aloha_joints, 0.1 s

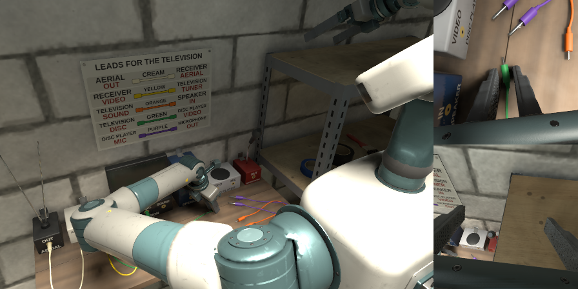R joints 3 126 33 120 105 -53 -127, 551 -331 621, 79 14 -59, 7 -99 -14, 128. L joints 66 27 -85 97 -110 62 -5, 613 2 16, 12 -40 -91, -96 -28 0, 23. Torso joints 812. Base. Camera -127 425 817, 74 -43 -52, -48 -87 3
[1.149, 0.478, -1.484, 1.690, -1.922, 1.080, -0.085, 0.18, 0.046, 2.191, 0.570, 2.100, 1.829, -0.925, -2.221, 1.00, 0.812, 0.000, 0.000, 0.000]

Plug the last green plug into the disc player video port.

[1.146, 0.482, -1.481, 1.693, -1.922, 1.073, -0.088, 0.00, 0.046, 2.191, 0.570, 2.100, 1.829, -0.925, -2.221, 1.00, 0.812, 0.000, 0.000, 0.000]
